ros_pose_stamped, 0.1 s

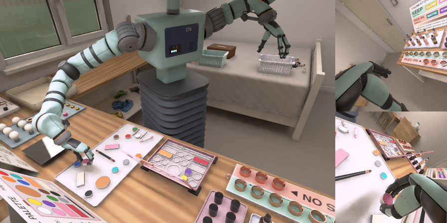R 203 -560 72, -1 -1 -100, 73 68 -1, 22, tips 13 23 104, 20 57 105, 5 57 105. L 418 176 411, 0 0 -100, -100 0 0, 81, tips 13 10 103, 18 -89 104, 3 -90 105. Base. Camera 862 -554 642, -73 43 -53, 53 85 -4
right_pose: {position: {x: 0.2031, y: -0.5601, z: 0.0718}, orientation: {x: 0.398, y: 0.917, z: -0.007, w: 0.000}}
right_gripper: {position: 0.0215}
right_thumb: {thumb_x: 0.0128, thumb_y: 0.0230, thumb_z: 0.1041}
right_index: {index_x: 0.0197, index_y: 0.0571, index_z: 0.1052}
right_middle: {middle_x: 0.0054, middle_y: 0.0571, middle_z: 0.1047}
left_pose: {position: {x: 0.4175, y: 0.1761, z: 0.4109}, orientation: {x: 0.707, y: -0.708, z: 0.002, w: 0.001}}
left_gripper: {position: 0.0806}
left_thumb: {thumb_x: 0.0127, thumb_y: 0.0103, thumb_z: 0.1033}
left_index: {index_x: 0.0178, index_y: -0.0890, index_z: 0.1043}
left_middle: {middle_x: 0.0034, middle_y: -0.0895, middle_z: 0.1053}
base: {forward: 0.0000, left: 0.0000, turn_left: 0.000}

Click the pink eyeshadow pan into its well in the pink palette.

right_pose: {position: {x: 0.2218, y: -0.5103, z: 0.0800}, orientation: {x: 0.349, y: 0.937, z: -0.001, w: 0.002}}
right_gripper: {position: 0.0067}
right_thumb: {thumb_x: 0.0134, thumb_y: 0.0329, thumb_z: 0.1018}
right_index: {index_x: 0.0188, index_y: 0.0507, index_z: 0.1031}
right_middle: {middle_x: 0.0054, middle_y: 0.0516, middle_z: 0.1030}
left_pose: {position: {x: 0.4178, y: 0.1758, z: 0.4108}, orientation: {x: 0.707, y: -0.708, z: 0.002, w: 0.001}}
base: {forward: 0.0000, left: -0.0002, turn_left: 0.000}
